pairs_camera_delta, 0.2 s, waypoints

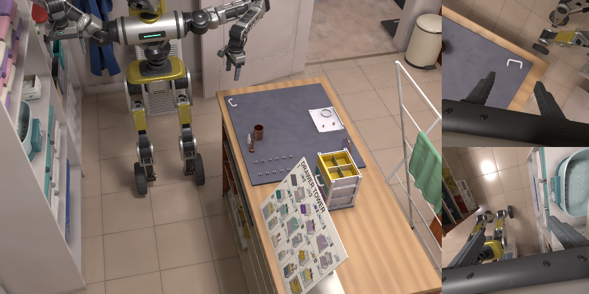R -592 -366 1847, 1 69 73, -98 15 -13, 110. L 53 -336 2168, -8 72 69, -44 -65 62, 68. Base. Camera 1547, -1 -69 -73

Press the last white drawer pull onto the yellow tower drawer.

R: position x=+0 y=+1 z=+0 rotation rx=+0.1 ry=+0.0 rz=+0.0 | L: position x=+0 y=+1 z=+0 rotation rx=+0.1 ry=+0.0 rz=+0.0 | base forward=-10 left=+0 turn_left=+0.0
